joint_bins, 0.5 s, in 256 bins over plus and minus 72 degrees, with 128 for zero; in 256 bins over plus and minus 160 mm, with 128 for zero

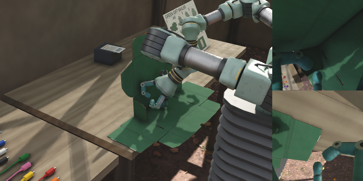R joints 104 42 -121 96 -111 91 -56, 503 -301 840, -7 -14 -99, -19 -97 15, 84, tips 0 -111 127, 17 9 108, -17 10 108. L joints 99 6 -121 108 -152 109 -35, 521 77 838, 53 37 -76, -15 -84 -52, 83, tips 0 111 127, 16 -9 108, -16 -10 108. Torso joints 296. Base. Camera -67 1107 1539, 46 -75 -48, -84 -55 5

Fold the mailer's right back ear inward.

120 136 138 157 118 123 189 151 128 127 127 128 128 128 128 128 128 128 128 128 128 128 128 128 149 128 128 127 128 128 128 128 128 128 128 128 128 128
